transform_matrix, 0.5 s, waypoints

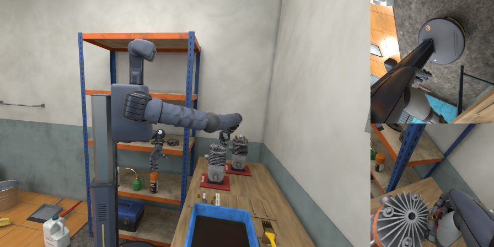R 604 117 255, 0 0 -100, -6 100 0, 4, tips 18 32 106, 18 60 107, 6 43 74, -10 40 66, -21 39 59. L 199 150 119, 26 -88 -40, 57 -20 80, 96, tips 15 12 123, 21 -106 124, 4 -106 125, -13 -107 122, -28 -104 102. Base. Camera 116 -969 602, 20 96 -18, 98 -19 5
right matrix: -0.998 -0.060 -0.003 0.604 -0.060 0.998 0.000 0.117 0.003 0.001 -1.000 0.255; gripper: 0.004; thumb: 0.018 0.032 0.106; index: 0.018 0.060 0.107; middle: 0.006 0.043 0.074; ring: -0.010 0.040 0.066; little: -0.021 0.039 0.059
left matrix: 0.780 0.570 0.259 0.199 0.437 -0.198 -0.877 0.150 -0.448 0.797 -0.404 0.119; gripper: 0.096; thumb: 0.015 0.012 0.123; index: 0.021 -0.106 0.124; middle: 0.004 -0.106 0.125; ring: -0.013 -0.107 0.122; little: -0.028 -0.104 0.102
base: 0.000 0.000 0.000

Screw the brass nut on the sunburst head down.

right matrix: -0.824 0.566 -0.002 0.604 0.566 0.824 -0.001 0.117 0.001 -0.002 -1.000 0.255; gripper: 0.000; thumb: 0.019 0.040 0.103; index: 0.020 0.052 0.105; middle: 0.006 0.043 0.068; ring: -0.010 0.040 0.060; little: -0.020 0.040 0.055
left matrix: 0.781 0.568 0.260 0.199 0.437 -0.199 -0.877 0.150 -0.447 0.799 -0.403 0.120
